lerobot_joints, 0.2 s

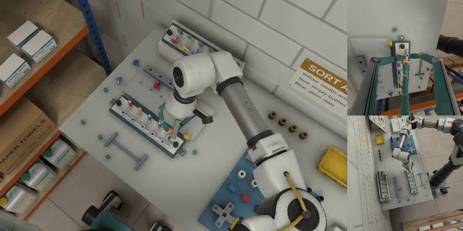R joints 79 37 -85 94 -88 92 91, 457 -76 111, -20 7 -98, -80 56 20, 17, tips 0 -11 200, 18 10 199, -12 7 200. Torso joints 490. Base. Camera 191 -249 1006, 32 20 -92, 54 -84 0
{"j1.pos": 78.7, "j2.pos": 36.7, "j3.pos": -85.1, "j4.pos": 93.6, "j5.pos": -87.8, "j6.pos": 91.8, "j7.pos": 91.1, "grip.pos": 10, "thumb_x.pos": 0.0, "thumb_y.pos": -11.3, "thumb_z.pos": 199.6, "index_x.pos": 17.9, "index_y.pos": 9.9, "index_z.pos": 199.4, "middle_x.pos": -11.7, "middle_y.pos": 7.0, "middle_z.pos": 200.5, "t1.pos": 489.8, "forward.pos": 0.0, "left.pos": 0.0, "turn_left.pos": 0.0}

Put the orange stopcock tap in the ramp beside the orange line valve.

{"j1.pos": 77.4, "j2.pos": 33.2, "j3.pos": -87.1, "j4.pos": 93.2, "j5.pos": -87.5, "j6.pos": 93.3, "j7.pos": 106.4, "grip.pos": 2, "thumb_x.pos": 0.0, "thumb_y.pos": -5.5, "thumb_z.pos": 197.9, "index_x.pos": 17.9, "index_y.pos": 9.8, "index_z.pos": 199.4, "middle_x.pos": -5.8, "middle_y.pos": -0.5, "middle_z.pos": 197.5, "t1.pos": 489.8, "forward.pos": 0.0, "left.pos": 0.0, "turn_left.pos": 0.0}
